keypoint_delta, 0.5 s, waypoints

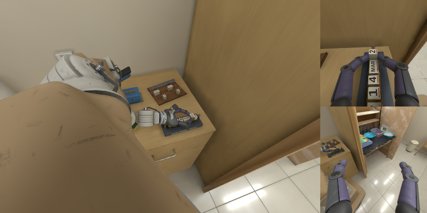R 375 145 -291, 39 44 81, 90 0 -44, 126, tips 0 -74 146, 0 74 147. L 148 520 369, 89 36 28, 29 1 -96, 15, tips 0 16 146, 0 -16 146. Base. Head 58 50. Camera 590, 0 76 64, 100 0 0

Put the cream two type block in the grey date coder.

R500500500 L500510499496501516505501486t500494498i500510496 B500500500 E500500
